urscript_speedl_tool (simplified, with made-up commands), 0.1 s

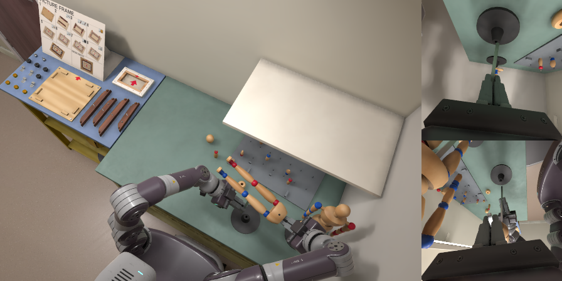R 241 944 180, -31 79 53, -68 21 -70, 7. L 124 1123 272, 73 60 -34, 44 -3 90, 7. Base. Camera 1284, 0 90 44, 100 0 0

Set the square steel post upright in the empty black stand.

right: speedl(in_tool([0.000, 0.000, 0.000, 0.00, 0.00, 0.00]), a=5)
right: rq_move(254)
left: speedl(in_tool([0.011, 0.004, 0.016, 0.00, 0.01, -0.06]), a=5)
left: rq_move(254)
set_base([0.000, 0.000, 0.00])
